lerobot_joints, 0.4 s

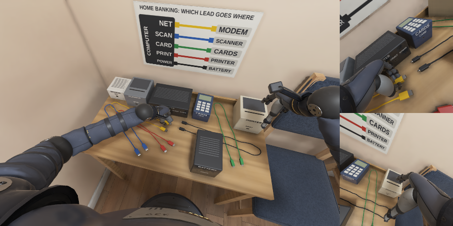R joints 20 48 -12 129 37 -95 52, 483 -289 250, 3 13 -99, 96 -26 0, 96, tips 15 -12 123, 23 106 124, 6 106 125, -10 41 66, -21 39 60. L joints 32 33 -59 94 -153 53 -138, 530 94 21, -5 -13 -99, -96 28 1, 11, tips 16 -35 123, 22 -62 125, 5 -61 124, -10 -40 59, -21 -40 53. Torso joints 743. Base. Head 9 54. Camera 122 11 684, 57 9 -81, 15 -99 0
{"right_j1.pos": 20.2, "right_j2.pos": 48.3, "right_j3.pos": -11.7, "right_j4.pos": 128.7, "right_j5.pos": 37.3, "right_j6.pos": -95.0, "right_j7.pos": 51.7, "right_grip.pos": 100, "right_thumb_x.pos": 15.0, "right_thumb_y.pos": -12.3, "right_thumb_z.pos": 123.0, "right_index_x.pos": 23.2, "right_index_y.pos": 105.5, "right_index_z.pos": 124.3, "right_middle_x.pos": 6.1, "right_middle_y.pos": 106.3, "right_middle_z.pos": 125.3, "right_ring_x.pos": -9.7, "right_ring_y.pos": 40.5, "right_ring_z.pos": 66.3, "right_little_x.pos": -21.1, "right_little_y.pos": 39.1, "right_little_z.pos": 60.0, "left_j1.pos": 32.4, "left_j2.pos": 32.7, "left_j3.pos": -59.0, "left_j4.pos": 94.3, "left_j5.pos": -153.1, "left_j6.pos": 52.6, "left_j7.pos": -137.5, "left_grip.pos": 12, "left_thumb_x.pos": 15.9, "left_thumb_y.pos": -35.4, "left_thumb_z.pos": 123.0, "left_index_x.pos": 22.4, "left_index_y.pos": -61.9, "left_index_z.pos": 124.7, "left_middle_x.pos": 5.2, "left_middle_y.pos": -61.3, "left_middle_z.pos": 124.3, "left_ring_x.pos": -9.7, "left_ring_y.pos": -39.9, "left_ring_z.pos": 58.8, "left_little_x.pos": -21.3, "left_little_y.pos": -39.9, "left_little_z.pos": 53.2, "t1.pos": 742.8, "forward.pos": 0.0, "left.pos": 0.0, "turn_left.pos": 0.0, "pan.pos": 8.6, "tilt.pos": 54.4}

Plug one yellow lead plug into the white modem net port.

{"right_j1.pos": 20.2, "right_j2.pos": 48.3, "right_j3.pos": -11.7, "right_j4.pos": 128.7, "right_j5.pos": 37.3, "right_j6.pos": -95.0, "right_j7.pos": 51.7, "right_grip.pos": 100, "right_thumb_x.pos": 14.9, "right_thumb_y.pos": -12.0, "right_thumb_z.pos": 123.1, "right_index_x.pos": 22.6, "right_index_y.pos": 105.6, "right_index_z.pos": 124.3, "right_middle_x.pos": 5.4, "right_middle_y.pos": 106.3, "right_middle_z.pos": 125.3, "right_ring_x.pos": -9.8, "right_ring_y.pos": 40.7, "right_ring_z.pos": 66.2, "right_little_x.pos": -20.5, "right_little_y.pos": 38.4, "right_little_z.pos": 60.5, "left_j1.pos": 32.1, "left_j2.pos": 39.5, "left_j3.pos": -53.8, "left_j4.pos": 105.4, "left_j5.pos": -154.2, "left_j6.pos": 62.8, "left_j7.pos": -127.5, "left_grip.pos": 0, "left_thumb_x.pos": 18.5, "left_thumb_y.pos": -59.1, "left_thumb_z.pos": 113.0, "left_index_x.pos": 21.0, "left_index_y.pos": -48.9, "left_index_z.pos": 119.9, "left_middle_x.pos": 5.5, "left_middle_y.pos": -50.2, "left_middle_z.pos": 119.6, "left_ring_x.pos": -9.8, "left_ring_y.pos": -40.7, "left_ring_z.pos": 57.2, "left_little_x.pos": -21.5, "left_little_y.pos": -41.4, "left_little_z.pos": 50.7, "t1.pos": 742.9, "forward.pos": 0.0, "left.pos": 0.0, "turn_left.pos": 0.0, "pan.pos": 8.5, "tilt.pos": 54.4}
